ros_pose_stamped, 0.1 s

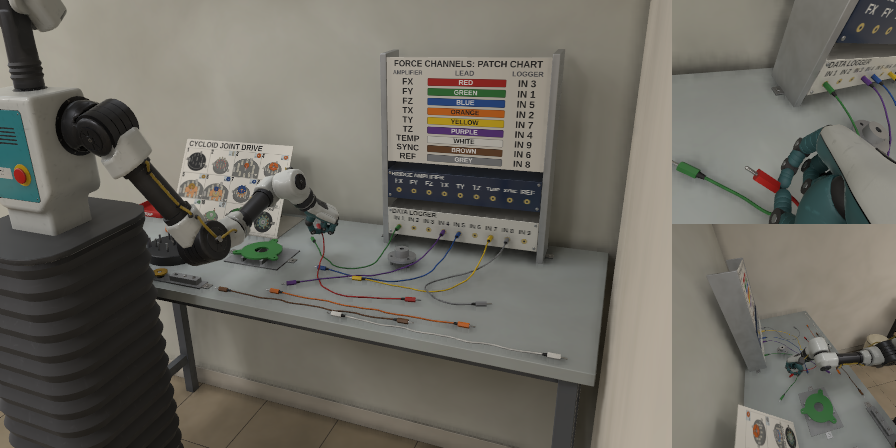R 527 -412 65, 18 22 -96, 64 -76 -5, 0, tips 17 37 107, 21 52 108, 7 45 63, -10 43 56, -22 42 51. Base. Camera -931 -1155 736, 84 40 -36, 41 -91 -5
pose: {position: {x: 0.5273, y: -0.4123, z: 0.0646}, orientation: {x: -0.931, y: -0.337, z: -0.124, w: 0.071}}
gripper: {position: 0.0000}
thumb: {thumb_x: 0.0174, thumb_y: 0.0372, thumb_z: 0.1067}
index: {index_x: 0.0206, index_y: 0.0524, index_z: 0.1084}
middle: {middle_x: 0.0068, middle_y: 0.0452, middle_z: 0.0628}
ring: {ring_x: -0.0102, ring_y: 0.0430, ring_z: 0.0558}
little: {little_x: -0.0221, little_y: 0.0416, little_z: 0.0511}
base: {forward: 0.0000, left: 0.0000, turn_left: 0.000}

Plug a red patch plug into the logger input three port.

pose: {position: {x: 0.5374, y: -0.4208, z: 0.0648}, orientation: {x: -0.956, y: -0.253, z: -0.136, w: 0.060}}
gripper: {position: 0.0002}
thumb: {thumb_x: 0.0176, thumb_y: 0.0412, thumb_z: 0.1037}
index: {index_x: 0.0196, index_y: 0.0474, index_z: 0.1053}
middle: {middle_x: 0.0068, middle_y: 0.0449, middle_z: 0.0641}
ring: {ring_x: -0.0104, ring_y: 0.0435, ring_z: 0.0562}
little: {little_x: -0.0215, little_y: 0.0415, little_z: 0.0518}
